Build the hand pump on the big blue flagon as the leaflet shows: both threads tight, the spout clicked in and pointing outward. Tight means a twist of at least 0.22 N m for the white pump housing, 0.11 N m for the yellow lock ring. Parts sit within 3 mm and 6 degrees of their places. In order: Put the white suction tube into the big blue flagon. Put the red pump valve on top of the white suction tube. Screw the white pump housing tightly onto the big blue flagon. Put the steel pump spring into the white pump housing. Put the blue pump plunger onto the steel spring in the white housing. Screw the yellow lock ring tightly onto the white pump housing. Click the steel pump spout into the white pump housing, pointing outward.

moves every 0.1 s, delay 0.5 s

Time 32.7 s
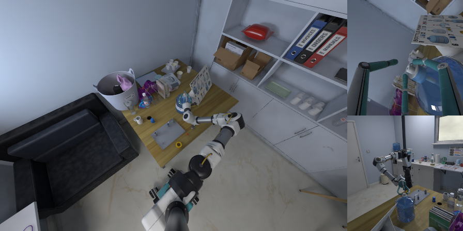C558 R529714450494504600500600495045t500471699i525515700m475514699e599662340 E457557

R505521437472501501500t500502499i497498499m503498499
R505525437468501501500t500506499i492496498m507496498
R505528439465502501500t500501500i499499500m501499500
R505530441463502501500t500503500i496497500m505497500
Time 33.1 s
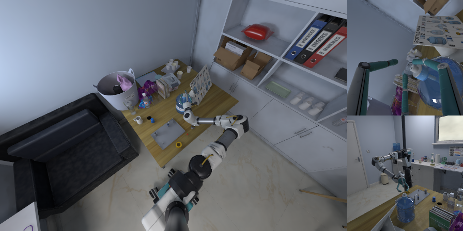C558 R529711441494515599499599485042t500472699i523513699m477514699e606660332 E457557

R504531443461502501500t500498501i502501501m498501501
R504533444460502501500t500500501i502501501m498501501
R503536445461503500500t500500501
R503538445462503500500e496501505
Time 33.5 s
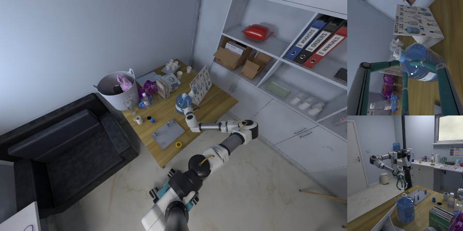C558 R532722419495550587497587450029t500478698i517510698m483510698e614657322 E457557

R503541446464503499500e495503509
R504542449466503499500e493503512
R504545452470503499500e490504515
R503546458475503499500
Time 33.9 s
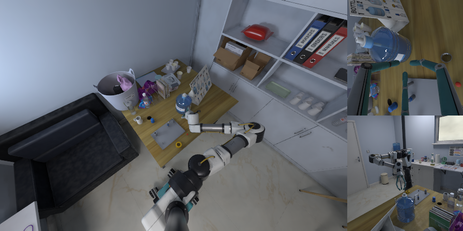C558 R534736398496583555495555416032t500477699i520511699m481511699e616654319 E457557

R502541470483502499500
R502532483490501499500
R502519493
R500508497
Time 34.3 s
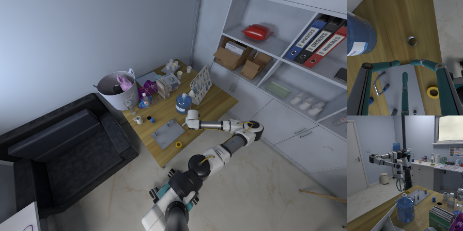C558 R535752377499599517492517402032t500477700i520511699m480511699e614655322 E457557

hold
hold
R500499499
hold
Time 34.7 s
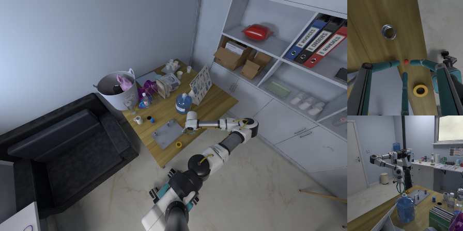C558 R536764368500600501491501400032t500477700i520511699m480511699e611655326 E457557

hold
hold
R500499499
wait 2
R500508499
R500516498499500500500
R500522498
R500521499t500503500i497499500m502499500
R500514499t500505500i496498500m504498500
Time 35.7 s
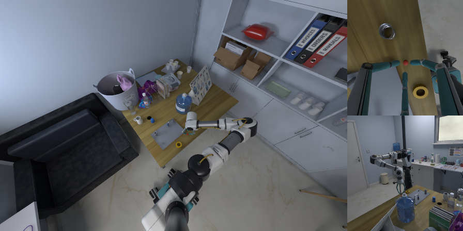C558 R536766368500600501491501400032t500477700i520511699m480511699e610656327 E457557

Rt500505500i496498500m504498500
Rt500505500i496498500m504498500
Rt500505500i496498500m504498500
Rt500505500i496498500m504498500
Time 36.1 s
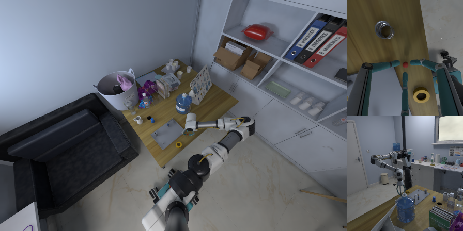C558 R536772368500600500491500400032t500477700i520511699m480511699e609656329 E457557

Rt500505500i496498500m504498500
Rt500505500i496498500m504498500
Rt500503498i496497498m504497498
Rt500507497i490494496m509494496
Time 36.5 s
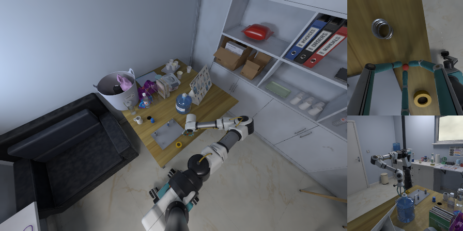C558 R536775368500600500491500400020t500484700i515508699m485508699e608657331 E457557

R500497499t500511496i485491494m514491494
R500487499i486492494m514493494
R500474501t500510496
R499460513
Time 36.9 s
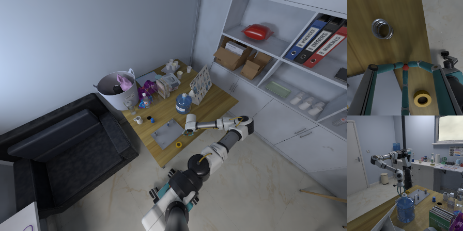C558 R537774368500600500491500400014t500488700i512507700m488507700e608657331 E457557

R498450527
R496445541
R495444549
R494445554
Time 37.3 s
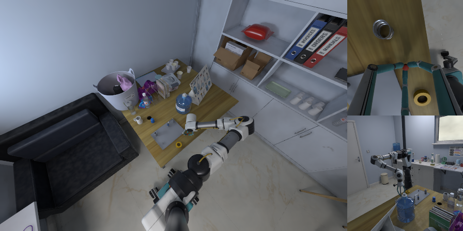C558 R537771368500600500490500400012t500489699i511507699m488507699e609656329 E457557

R494446556
R494448557
R495449558
R495450560
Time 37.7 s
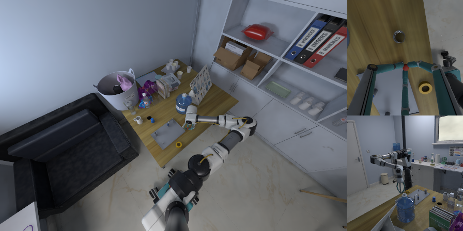C558 R536755379500600500490500400012t500490699i511507699m488507699e609655329 E457557

R495451560
R494453561e459495534
R494454561e454490534
R494455563
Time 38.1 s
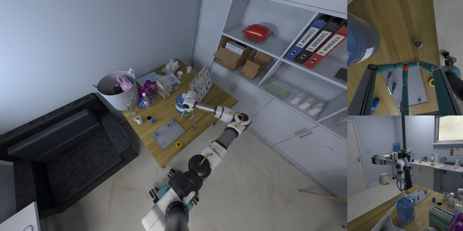C558 R534737399500600499491499400012t500490698i511507699m488507699e603656336 E457557

R495458563
R495466559
R495476552
R497493535
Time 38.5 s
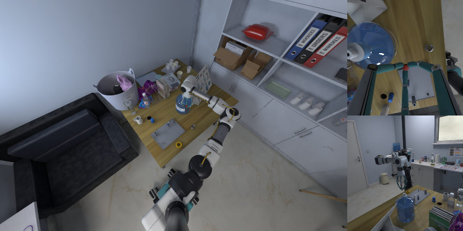C558 R531718424499600499491499400012t500490698i511507699m489507699e586655350 E457557

R499507519t500508497m514493495
R501511506
hold
hold
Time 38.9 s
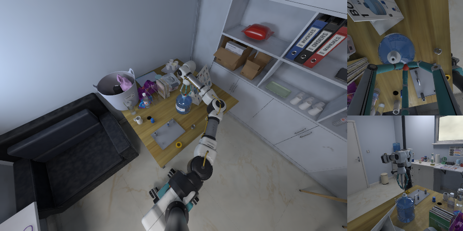C558 R530707443499600498491498400012t500490699i511507699m489507699e569651358 E457557

hold
R500498497501500500500
hold
hold
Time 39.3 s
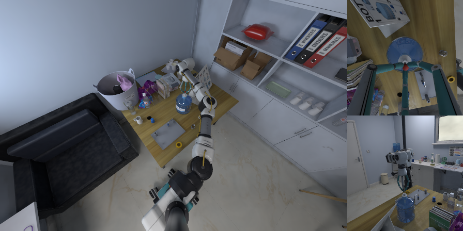C558 R529708451500600499491499400012t500489698i511507699m489507699e556649363 E457557

hold
hold
R500501497
R499503497
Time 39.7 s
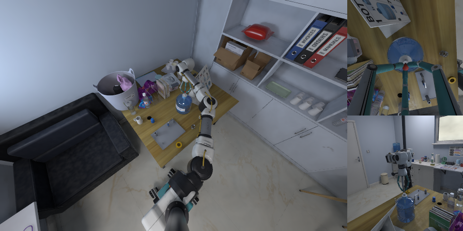C558 R529708451500600500491500400012t500489698i511507699m489507699e556650363 E457557

R499505497
R499505497
R500506497
R500506497
R500505497
R499505497
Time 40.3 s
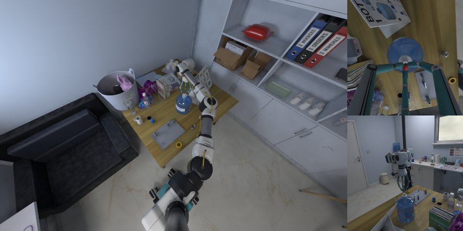C558 R529709451500600500491500400012t500489698i511507699m489507699e557650362 E457557

R499505497
R500504497
hold
hold
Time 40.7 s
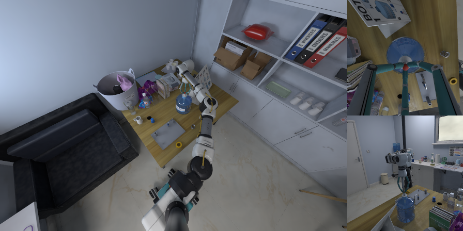C558 R529712451500600500491500400012t500489698i511507699m489507699e558651362 E457557

R500499498
hold
hold
Rt500505499i492496497m508497497
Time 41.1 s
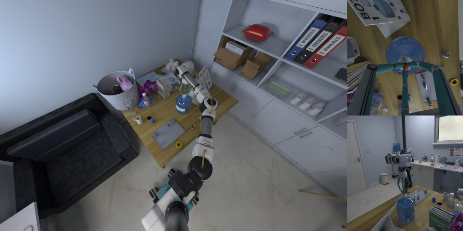C558 R529714451500600500491500400012t500489698i511507699m489507699e558652362 E457557

Rt500501500i499500500m501500500
Rt500499500i501500500m499500500
R499497497t500498500i501501500m499501500
R498489497500501500500t500498500i501501500m498501500
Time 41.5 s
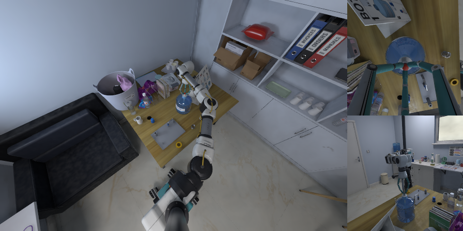C558 R529714451500600500491500400012t500489698i511507699m489507699e558652362 E457557

R495480495500502500500t500498500i502501500m498501500
R480479490500505500500t500495500i504502500m497502500
R462485483500510500500t500496500i502501500m499501500e492496501
R444496477500516500500t500493500i505503500m495503500e490498502
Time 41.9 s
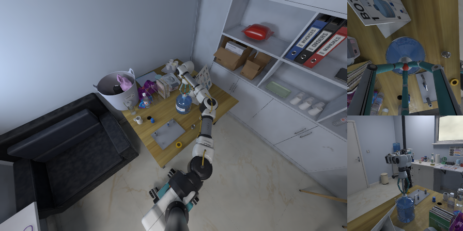C558 R529714451500600500491500400014t500488699i512507699m487507699e558652362 E457557

R435504473500521500500t500497500i503501500m497501500
R430510471500525500500t500493500i507504500m493504500
R429514471500528500500t500497500i503502500m497502500
R429516471500531500500t500492500i506504500m494504500
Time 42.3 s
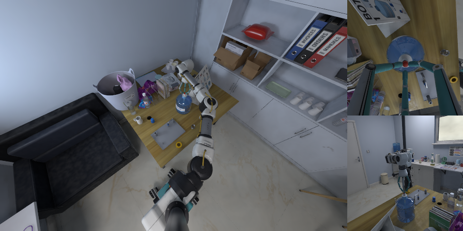C558 R527709450500600500488500401021t500484699i515509699m485509699e557651362 E457557

R430517471499533501500t500497500i502501500m497501500e469506505
R430518471499535501500t500493500i506503500m494503500e464506505
R430519471500536501500t500497500i503501500m497501500e462507504
R430521471500536500500t500493500i507504500m494504500e457510503
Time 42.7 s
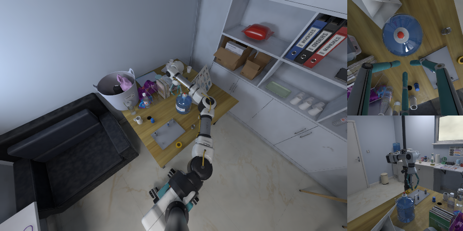C558 R506710442500600501465501406033t500477699i520511700m480511699e554651363 E457557

R431521472500536500500t500497500i503502500m498502500e454511501
R431522472500536501500t500493500i506504500m494504500e451510500
R432523472500535501500t500494500i505503500m494503500
R432524472500534501500
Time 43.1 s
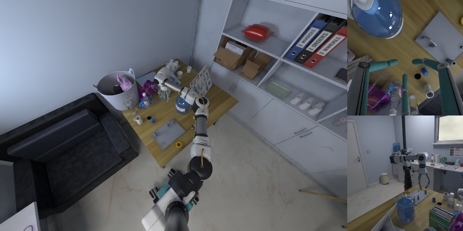C558 R480717432500600500432500427046t500470699i525515700m474515699e544653365 E457557

R433525473500532500500
R433527473501530500500
R434529473501528500500e438514481
R438532474501524501500
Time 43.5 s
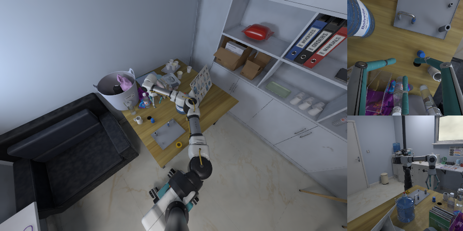C558 R453726422501600500405500469063t500462699i533519700m468519699e524657365 E457557

R444533477501520501500
R460532483501514501500
R477528489501508500500
R492518495
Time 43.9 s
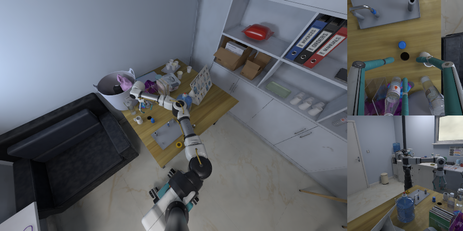C558 R429735412501600499400501507069t500459699i535520700m464520699e504662361 E457557

R499508498500501501500
hold
hold
hold
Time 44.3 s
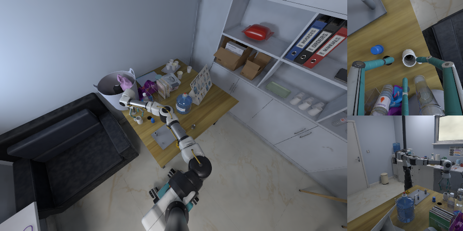C558 R412748406501600500405501530069t500459699i535520700m464520699e487667353 E457557

hold
hold
R501498497
R501498496
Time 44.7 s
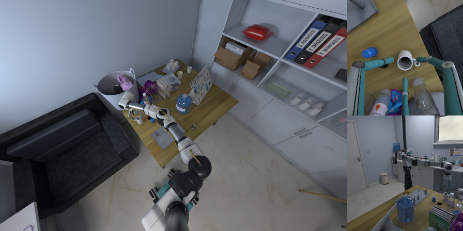C558 R410751405500600500405500532069t500459699i535520700m464520699e486669352 E457557

hold
R501498497
hold
hold
R501506498
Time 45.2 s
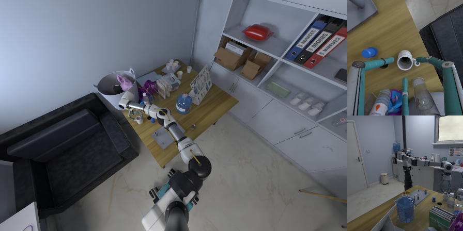C558 R410751405500600500405500532069t500459699i535520700m464520699e486669353 E457557

R501515498501500500500
R501522498
R501521498t500502500i498499500m502499500
R501513498t500508500i493496500m507496500
R501505498t500511500i490494500m510494500
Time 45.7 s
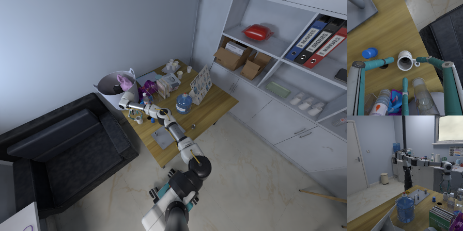C558 R410752405500600500405500532069t500459699i535520700m464520699e487669353 E457557

Rt500511500i489494500m510494500
Rt500503500i496497499m504498499
Rt500510498i486492496m514492496
Rt500520494i473485490m527485491
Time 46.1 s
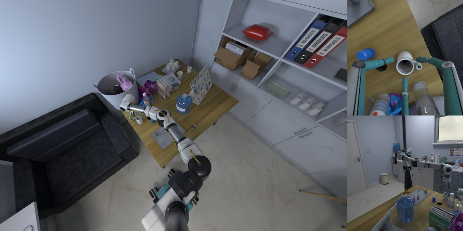C558 R410759405500600500405500532063t500462699i533519700m467519699e485673351 E457557

Rt500527491i466481486m534481487
R502496498
R505487499500498500500t500524492i467480486
R510476502500496500500i467479486e511487509
R524463507500491500500e527480518
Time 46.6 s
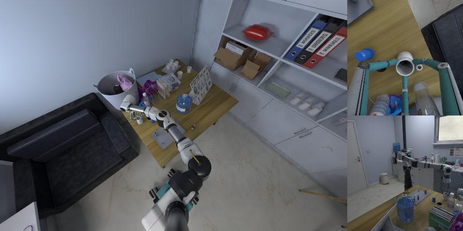C558 R410760405500600500405500532045t500471699i525514699m475514699e485673351 E457557

R538456512500487500500
R551453516500482500500
R557454519500479500500
R559456520500475499500
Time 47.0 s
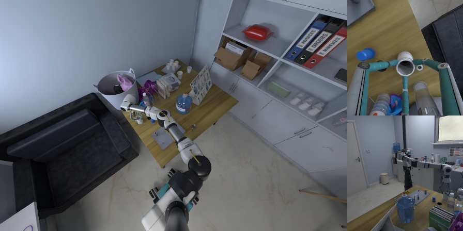C558 R412756405500600500405500530043t500473698i524515699m476515699e488671353 E457557

R559457520499473499500e548481511
R560458520499471499500e546481508
R560458520500470499500e544482506
R561459520500469499500e543483503
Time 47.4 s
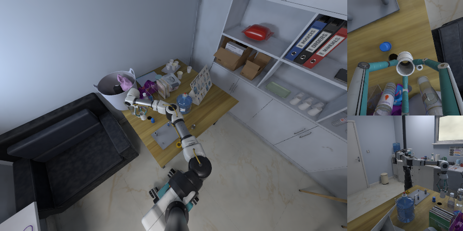C558 R427741411500600501401500510043t500473698i524515699m476515699e507664362 E457557

R561461521500468499500e539485501
R562461521499468499500e536486499
R561462521500468500500e533487499
R562462521500468500500e530489498
